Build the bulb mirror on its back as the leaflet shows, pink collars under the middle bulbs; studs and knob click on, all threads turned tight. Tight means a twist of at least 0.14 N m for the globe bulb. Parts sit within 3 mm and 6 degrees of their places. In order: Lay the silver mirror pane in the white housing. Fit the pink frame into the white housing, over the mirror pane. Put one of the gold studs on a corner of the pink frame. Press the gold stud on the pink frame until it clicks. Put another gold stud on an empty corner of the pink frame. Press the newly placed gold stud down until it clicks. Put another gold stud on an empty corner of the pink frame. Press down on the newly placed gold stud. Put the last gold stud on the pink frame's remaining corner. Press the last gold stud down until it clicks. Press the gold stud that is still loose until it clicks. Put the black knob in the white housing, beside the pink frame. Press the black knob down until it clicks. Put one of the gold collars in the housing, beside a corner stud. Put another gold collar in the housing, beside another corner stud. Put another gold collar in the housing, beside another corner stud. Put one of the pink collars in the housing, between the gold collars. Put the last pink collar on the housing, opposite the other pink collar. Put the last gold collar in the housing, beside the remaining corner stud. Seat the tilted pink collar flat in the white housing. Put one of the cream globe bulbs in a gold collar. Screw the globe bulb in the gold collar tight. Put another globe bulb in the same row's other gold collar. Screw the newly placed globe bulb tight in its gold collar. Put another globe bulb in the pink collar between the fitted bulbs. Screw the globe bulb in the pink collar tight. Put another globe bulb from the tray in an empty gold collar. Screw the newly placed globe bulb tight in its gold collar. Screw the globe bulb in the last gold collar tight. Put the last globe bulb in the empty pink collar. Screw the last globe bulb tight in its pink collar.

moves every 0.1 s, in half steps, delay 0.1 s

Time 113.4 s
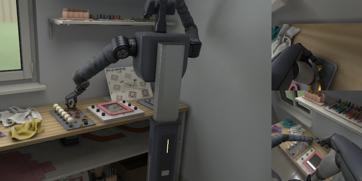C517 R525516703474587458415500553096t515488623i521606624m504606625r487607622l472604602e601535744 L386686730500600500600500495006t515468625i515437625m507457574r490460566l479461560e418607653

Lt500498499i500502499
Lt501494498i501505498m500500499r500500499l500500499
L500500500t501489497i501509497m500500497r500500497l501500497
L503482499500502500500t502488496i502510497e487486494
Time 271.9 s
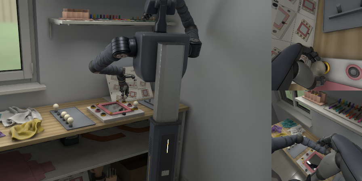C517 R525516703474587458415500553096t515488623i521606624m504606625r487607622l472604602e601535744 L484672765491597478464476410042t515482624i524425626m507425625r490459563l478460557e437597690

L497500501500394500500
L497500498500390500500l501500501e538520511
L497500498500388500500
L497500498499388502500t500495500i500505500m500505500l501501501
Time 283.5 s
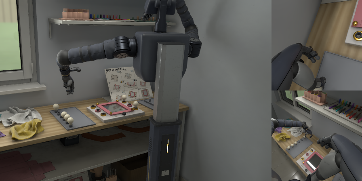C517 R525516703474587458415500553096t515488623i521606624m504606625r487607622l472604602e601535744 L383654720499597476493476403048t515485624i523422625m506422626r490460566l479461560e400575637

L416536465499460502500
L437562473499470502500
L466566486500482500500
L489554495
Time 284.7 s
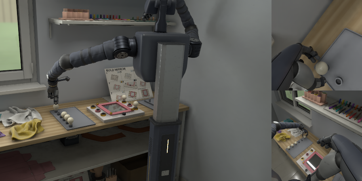C517 R525516703474587458415500553096t515488623i521606624m504606625r487607622l472604602e601535744 L363672712507597477525476406048t515485624i523422625m506422626r490460566l479461560e402583641

L500520500t500495500i500505500
L500512500i500505500m500506500
L500506500t500496500i500505500m500506500
Lt500496500i500505500
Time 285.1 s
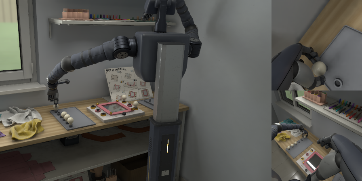C517 R525516703474587458415500553096t515488623i521606624m504606625r487607622l472604602e601535744 L363676712507597477525476406039t515481624i523426625m506427626r490460566l479461560e404586644

L500500500
L500496500t500495499m500504498
L500480500t501482496i499508498m500510496r500500497l500500498
L504458500500498500500t503470491i499514496m499515494
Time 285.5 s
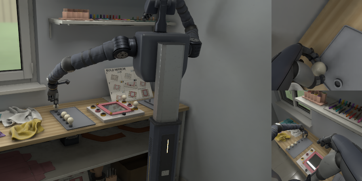C517 R525516703474587458415500553096t515488623i521606624m504606625r487607622l472604602e601535744 L363676712507597477525476406033t515479624i523430626m506430626r490460566l479461560e404586644

L523440505499492502500t502470490r500500497l500500497
L547434512500486500500t502472491i498514496m499516495r500500497
L575454520500478500500t502476493i498512497m500514496r500500497l501500498
L593484524500470500500t501480494i499510497m500512496r500500497l501499498e493474484
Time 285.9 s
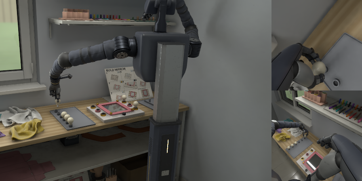C517 R524516703474587458415500553096t515488623i521606624m504606625r487607622l472604602e601535744 L368665713508597477531476408029t515476624i524432625m505431625r490460563l479460557e401578637

L603498528501466498500t501484496i499507498m501509497r500500497l501499498
L603500528501466498500t500489498i499505499m501507498l500500498
L603500528500466500500t500491498i499503499m500505498r500499497l500500498
L601500527500466500500t500493499i500502500m500504499l500500498
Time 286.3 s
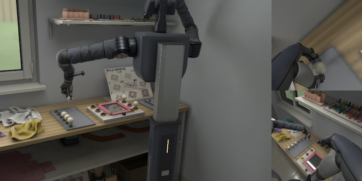C517 R525516703474587458415500553096t515488623i521606624m504606625r487607622l472604602e601535744 L389663719512597480551476418030t515477624i523432625m506432625r490460559l479460554e400575636

L601500527498466499500t500494499l500499499
L603500528499466497500t500492499i500503500m500505499r499498500
L603500528501468498500t500490498r499498499l500499499
L601500527500468500500t500491498e521530558
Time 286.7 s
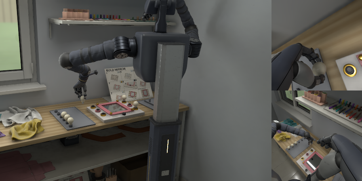C517 R525516703474587458415500553096t515488623i521606624m504606625r487607622l472604602e601535744 L409663724517597482568476431031t515478624i524432625m506431626r490459557l479459552e402581643

L602500525500466500500t500493498
L603500528500466500500t500494499i499502499m500504499r500500501
L604502526498468499500l500501501
L603500528498468499500t501490498i499503499m500506498
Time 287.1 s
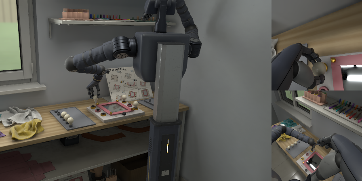C517 R525516703474587458415500553096t515488623i521606624m504606625r487607622l472604602e601535744 L434663731521597489585476453031t515478624i524432625m506431626r490457557l478458552e408589656

L601500527500468500500t501486497i500505499m500507497e555536571
L602500525500468500500t501485497i500506499m500508497r500500499l500499499e560532570
L602498525500468500500t501485497e569534568
L602500525500468500500e577534566
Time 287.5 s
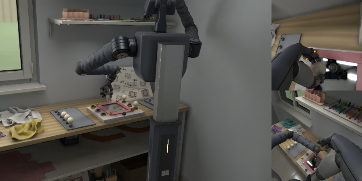C517 R525516703474587458415500553096t515488623i521606624m504606625r487607622l472604602e601535744 L457663737523597494594476475030t515477624i524432625m506432625r490457558l478459552e420597671

L602500525500468500500t501486497r500499499e582532562
L602500525500468500500t501488498i499505499m500507498e589528557
L601500527500468500500t501489498i499504499m500506498e592522552
L593502524500470500500t501490498e590516544
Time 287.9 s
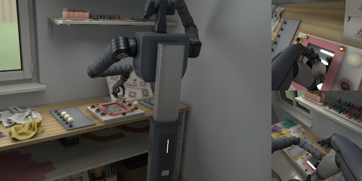C517 R525516703474587458415500553096t515488623i521606624m504606625r487607622l472604602e601535744 L477663742524597499597476496030t515477624i524432625m506432625r490457556l478458551e438605685

L568512516500480500500t501491498i499503499e568514527
L539520510501488498500m500505498e542510512
L515514502t500492499m500505499
L503504499t500488497i499504499m500506498
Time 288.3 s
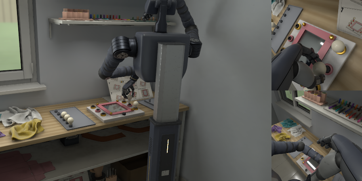C517 R525516703474587458415500553096t515488623i521606624m504606625r487607622l472604602e601535744 L495665747524597504596476515031t516478624i524432625m506432625r490457556l478458551e453608691

L498500499500500500500t501485497i499506499m500508498
hold
L501500503
L500502504t501487498i499505499m499507498
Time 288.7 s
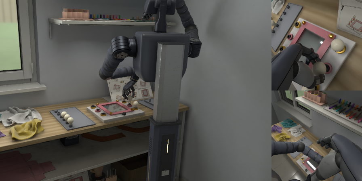C517 R525516703474587458415500553096t515488623i521606624m504606625r487607622l472604602e601535744 L496666747524597504596476516030t516477624i523432625m507432626r490457556l478458551e454608691

L500504504t500489498i499504499
L497508501t500491498m500506498
L498510496t500493498i500503499m500505498
L498512496t500494499i500502500m500504499r500501501
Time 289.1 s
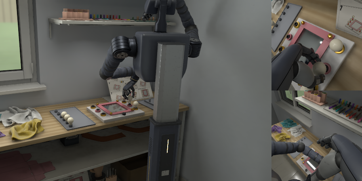C517 R525516703474587458415500553096t515488623i521606624m504606625r487607622l472604602e601535744 L495667748524597504596476516031t515478624i523432625m506432626r490457556l478458551e455608691

L498512499t500493499m500504499l501501501
L498508499t500488498i499504499m500505498
Lt500487498i499505499m500506498l501500500
Lt501489498i500504499r500499499
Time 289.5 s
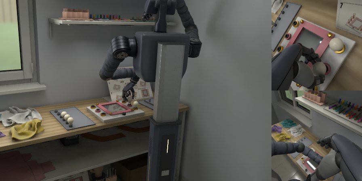C517 R525516703474587458415500553096t515488623i521606624m504606625r487607622l472604602e601535744 L495669747524597504596476516031t515478624i523432626m506432626r490458557l478459552e455609691

Lt501490498l500499499
Lt500491498i500503499m500505498
Lt500492498
L501502503500524500500t500493499m500504499
L502502504500570500500t500489498m500506498
L504500505500600500500t501485497i499506499m500508498e451472500
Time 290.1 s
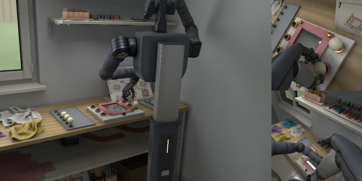C517 R525516703474587458415500553096t515488623i521606624m504606625r487607622l472604602e601535744 L495669747524597502597475509031t515478624i524432625m506432626r490457556l478458551e454608690

L504502505500610500500t501483496i499507498m500509497
L504502505500610500500t501484497e445464497
L505502503502610501500t501486497i499506499m500508497
L503502502502610501500
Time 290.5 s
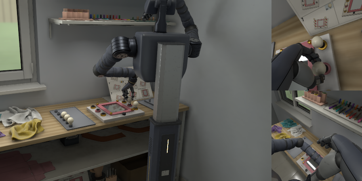C517 R525516703474587458415500553096t515488623i521606624m504606625r487607622l472604602e601535744 L496669748520597486580475445030t515477624i524432625m506432626r490457556l478458551e443602690

L504502500500610500500t500487497i499505499e456462494
L504502500500610500500t500488498m500507498
L504502500500610500500t499489498i499505499
L504502498500604500500t499490498i499504499m500506498e481460507
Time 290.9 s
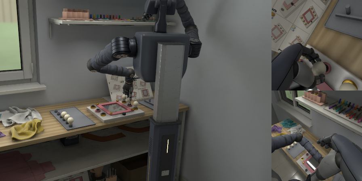C517 R525516703474587458415500553096t515488623i521606624m504606625r487607622l472604602e601535744 L496669748500597476503476403030t516477624i524432625m506432626r490457556l478458551e433594689

L504502498501596498500e491454518
L501502498499590497500
L501502498498586499500
L501502498500584500500t499488498i500505499m500507498
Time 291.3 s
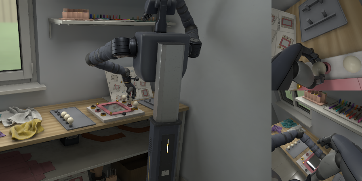C517 R525516703474587458415500553096t515488623i521606624m504606625r487607622l472604602e601535744 L496670747484597482436476427031t516477624i523432625m506432626r490457556l478458551e431585693

L499502497500586500500t499487498i499506499
L499502497500588500500t499487497
L499502497498592499500t499489497
L498502499498600499500t498491498i499505499m500506498e539510521
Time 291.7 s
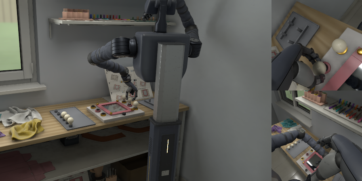C517 R525516703474587458415500553096t515488623i521606624m504606625r487607622l472604602e601535744 L496670747476597496405475481030t516477624i523431626m506431626r490457556l478458551e435585695

L497502498498608499500t498493499i500504499
L497502498500610500500t498491499i500505499
L497502498499610502500t498491498m500507497e553498528
L496502500497610501500
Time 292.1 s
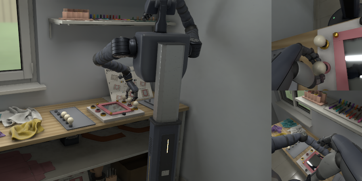C517 R525516703474587458415500553096t515488623i521606624m504606625r487607622l472604602e601535744 L496670747480597515420475554031t516477624i524431626m506431626r490457556l478458551e443586700

L496502500497610501500t498492498m500506498e550490526
L496502500499610502500t498491498m500508498
L496502502499606502500t499492499m500506499
L498502503497574501500t500497500i500502500m500502500
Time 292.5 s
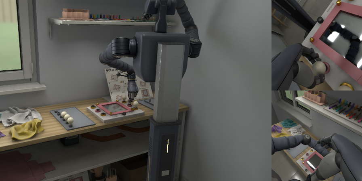C517 R525516703474587458415500553096t515488623i521606624m504606625r487607622l472604602e601535744 L496670747497597525486475596031t515477624i524431626m506431626r490457556l478458551e453584705

L501502503499532502500t501501500i500499500m500499500
L503504502500470500500t500502500i500498500m500498500e500502500
L505506503500416500500t500504500i500497500m500497500
L503504502499394502500t500504500i500496500m500496500
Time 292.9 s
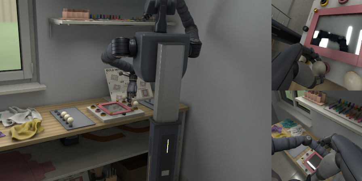C517 R525516703474587458415500553096t515488623i521606624m504606625r487607622l472604602e601535744 L496670747503597525508475597034t516478624i524429626m506429626r490457556l478458551e455584706

L503502499500390500500t500502500m500497499e462510481
L504500500500390500500i500497500r500501501l500500501
L503498502500390500500r500502504l501502503
L503498502501390498500r500500504l500501503e445500471
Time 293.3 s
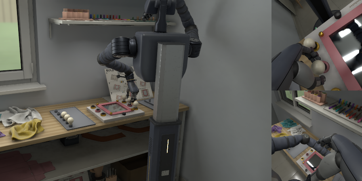C517 R525516703474587458415500553096t515488623i521606624m504606625r487607622l472604602e601535744 L496671747483597518435475572041t515481624i524425626m506425625r490457557l478458551e448586702

L501500503501392498500r500501504l501502505
L499500502501396498500t500501500l500501503
L500500500500402500500i499500499r500500502l500500503e462486481
L501498503500406500500r500500502l500500502
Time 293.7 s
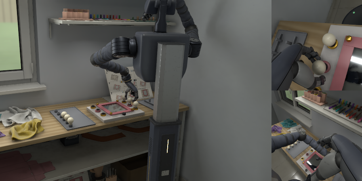C517 R525516703474587458415500553096t515488623i521606624m504606625r487607622l472604602e601535744 L496671747475597501403475501042t515481624i524424626m506425625r490459562l479461556e437586696

L501498503499410497500e476508478
L499500502499412497500r500500502l500500501e480528471
L497502501500412500500r500500502l501500501
L498500503500410500500
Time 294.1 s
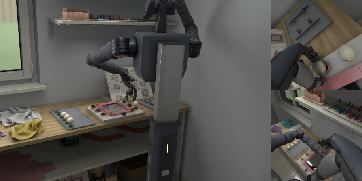C517 R525516703474587458415500553096t515488623i521606624m504606625r487607622l472604602e601535744 L496671747481597485424476440042t515482624i523424625m506425625r490459564l478461558e432587692

L496500502500404500500r500501501
L497500501499396502500l500500501
L497500501499390502500r500501501
L497500501502390501500e533538499
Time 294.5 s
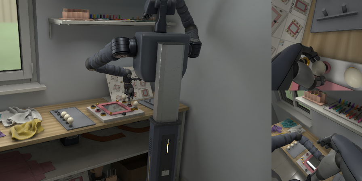C517 R525516703474587458415500553096t515488623i521606624m504606625r487607622l472604602e601535744 L496671747496597476484475405042t515482624i523424625m506425625r490459565l479461559e432594688

L496500500502390501500
L497500498499390502500e549536509
L498502496497388501500
L499500497499388502500t500499500i500501500m500501500e559534508
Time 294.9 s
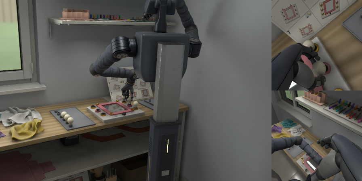C517 R525516703474587458415500553096t515488623i521606624m504606625r487607622l472604602e601535744 L496671748513597480552476418042t515482624i523424625m506425625r490460566l479461560e440602688

L500500496499390502500t500495500i500504500m500505500
L501500494500392500500e559526508
L501502494500416500500i500504500m500505500
L499502497499452502500t500501500i500503500
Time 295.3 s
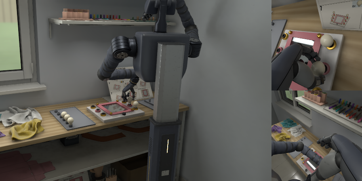C517 R525516703474587458415500553096t515488623i521606624m504606625r487607622l472604602e601535744 L496671747524597499597475494036t515479624i523427625m506429625r490460566l479461560e453609689

L500500500499480502500t500498500i500499501m500501500
L500500500500494500500t501484497i500505499m500507498r500500498l500500498
Lt503470491i499512497m500512495r500500497
Lt504466488i498515496m500516493l501500497
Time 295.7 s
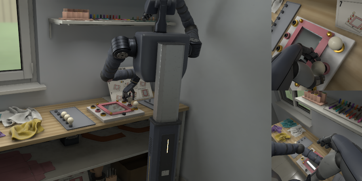C517 R525516703474587458415500553096t515488623i521606624m504606625r487607622l472604602e601535744 L496671747523597504596476516035t515479624i523429625m506430626r490460566l479461560e457611690

L498500499500502500500t503471490i498512497m500515494r500500497
L497500501500534500500i498513497m499516495r500500497l501499498
L498500503500578500500t501480494i499509498m499512496l500500498
L499500506500602500500t501482495i499508498m500510497r500500497l500500498e444470499
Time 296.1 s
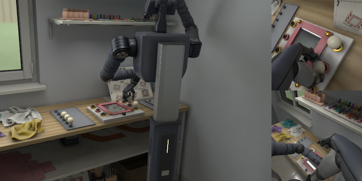C517 R525516703474587458415500553096t515488623i521606624m504606625r487607622l472604602e601535744 L496671747524597502597476506030t516475624i523431625m506430625r490460562l479460556e455610689

L500500504500610500500t501483496i500506499l500500498
L500500504500612500500t501484496i500505499m500508497r500500497l500499498
L502500504500610500500t500486497i500504499m500507498l500499498e445462494
L502500504500610500500t500486497r499499498l500499498
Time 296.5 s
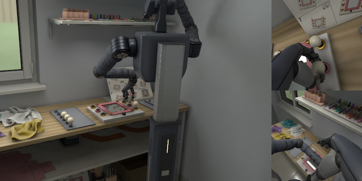C517 R525516703474587458415500553096t515488623i521606624m504606625r487607622l472604602e601535744 L496671747518597483571476434031t516477624i524431625m506431625r491460559l479460554e443604688

L502500504500612500500t500484497i499505499m500508498l500499498
L503500502501612498500t500482496m500508497e462460500
L503500502501610498500r500499499
L502500501501604498500t500483496e482456515
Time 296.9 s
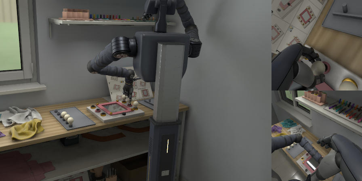C517 R525516703474587458415500553096t515488623i521606624m504606625r487607622l472604602e601535744 L496671747499597475499475403031t516477624i524431625m506431625r490459557l478458551e434596688

L503500499501598498500t499484496r500498499e492452521
L502500501501592498500
L502500501500588500500
L502500501500586500500
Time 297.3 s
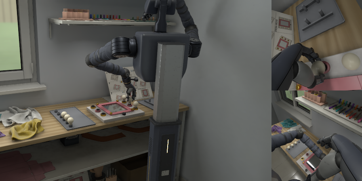C517 R525516703474587458415500553096t515488623i521606624m504606625r487607622l472604602e601535744 L496671747483597482433475430031t516477624i524431625m506431625r490457556l478458551e432586692

L502500501499586497500
L500500500499590497500
L501500498500596500500
L501500498500602500500
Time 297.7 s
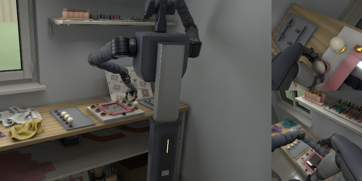C517 R525516703474587458415500553096t515488623i521606624m504606625r487607622l472604602e601535744 L496671747476597497404475486031t516476624i524431625m506431625r490457556l478458551e436587695

L501500498498608499500t499483496i499507499m500510497e547502527
L499500497498610499500t499482496
L498500499498612499500e554494531
L498500499500612500500t499484496m500509497
